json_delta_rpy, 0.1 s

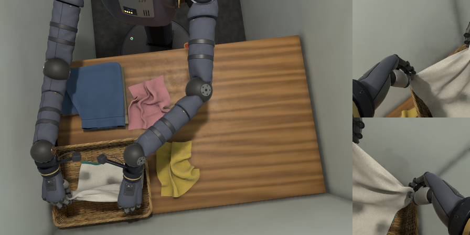R 833 -157 199, 37 11 -92, 91 19 38, 0, tips 16 48 121, 24 64 127, 2 62 127, -13 53 122, -27 53 109. L 813 56 229, 39 -9 -92, -92 -3 -39, 0, tips 13 -49 121, 23 -57 125, 2 -60 126, -12 -52 121, -27 -54 109. Base. Camera 583 206 1169, -9 -1 -100, -14 99 0

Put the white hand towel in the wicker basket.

{"right": {"position": {"x": 5.2, "y": 0.9, "z": -4.6}, "rotation": {"roll": 0.2, "pitch": -1.2, "yaw": -0.4}}, "left": {"position": {"x": 5.0, "y": 0.7, "z": -6.0}, "rotation": {"roll": 0.1, "pitch": -1.0, "yaw": 0.0}}}
